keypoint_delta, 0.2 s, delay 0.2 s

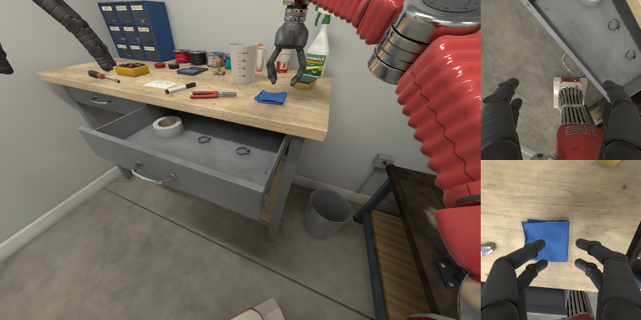R 148 159 599, -2 100 1, 96 2 -29, 47, tips 19 -31 147, 18 31 147, -18 31 146, -18 -31 147. L -306 58 306, 0 100 0, 93 0 36, 126, tips 18 74 147, 18 -74 147, -18 -74 147, -18 74 147. Camera 1130, 0 66 75, 100 0 0

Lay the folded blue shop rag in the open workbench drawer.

R502499500498502499506500496t500498500i500502500m500502500r500498500 L500500500
